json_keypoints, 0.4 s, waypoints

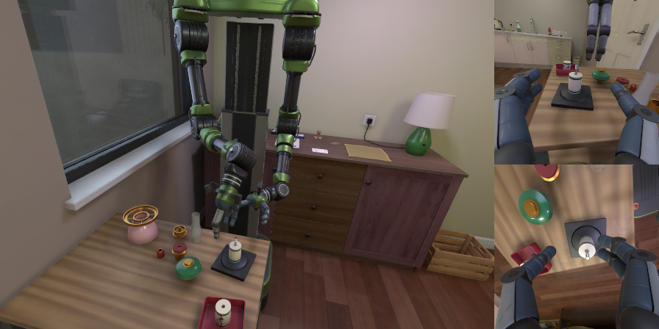R 556 42 912, 6 -7 -100, -96 28 -8, 63, tips 0 -40 146, 12 39 146, -12 39 147. L 426 108 876, 98 -18 0, -18 -98 0, 105, tips 0 62 146, 12 -61 147, -12 -61 147. Base. Camera 1175 179 1420, -91 -11 -41, -14 99 6
{"right": {"points": [548.8, 50.6, 1031.3, 595.2, 30.3, 915.0, 516.0, 53.1, 908.7], "thumb": [0.0, -40.4, 145.8], "index": [11.5, 39.3, 146.4], "middle": [-11.5, 39.4, 146.6]}, "left": {"points": [308.0, 130.0, 875.7, 414.4, 46.3, 875.8, 437.4, 169.5, 875.5], "thumb": [0.0, 61.7, 145.7], "index": [11.5, -60.7, 147.0], "middle": [-11.5, -60.6, 146.8]}, "base": [0.0, 0.0, 0.000]}

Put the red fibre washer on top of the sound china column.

{"right": {"points": [570.7, -107.0, 963.3, 606.3, -129.2, 843.5, 535.6, -85.5, 843.2], "thumb": [0.0, -40.4, 145.9], "index": [11.5, 39.6, 146.5], "middle": [-11.5, 39.3, 146.6]}, "left": {"points": [308.3, 129.3, 875.8, 414.8, 45.7, 875.7, 437.8, 168.9, 875.6], "thumb": [0.0, 61.5, 145.5], "index": [11.5, -60.8, 146.8], "middle": [-11.5, -60.7, 146.6]}}
